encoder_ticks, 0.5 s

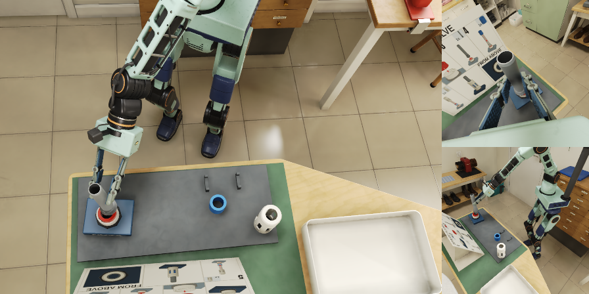R joints -29 38 -36 115 -43 -23 -122, 679 1 197, 74 2 -67, -1 -100 -4, 29. Torso joints 437. Camera 894 275 1216, -39 -5 -92, -34 93 10
1721,2477,1639,3353,1557,1785,663,29,437

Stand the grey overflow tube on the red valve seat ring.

1700,2508,1614,3343,1594,1767,633,20,437
